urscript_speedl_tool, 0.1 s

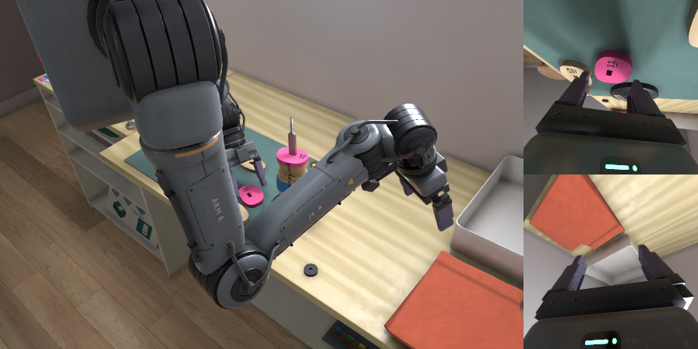R 268 661 648, 32 94 13, -37 0 93, 94. L -100 901 987, 26 82 -51, 89 0 45, 74. Base. Camera 948, -5 65 75, 100 7 0

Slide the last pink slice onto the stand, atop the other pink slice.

speedl(in_tool([0.000, 0.000, 0.000, 0.00, 0.00, 0.00]), a=5) # right
rq_move(0) # right
speedl(in_tool([0.008, 0.005, 0.010, 0.00, 0.00, 0.00]), a=5) # left
rq_move(54) # left
set_base([0.000, 0.000, 0.00])
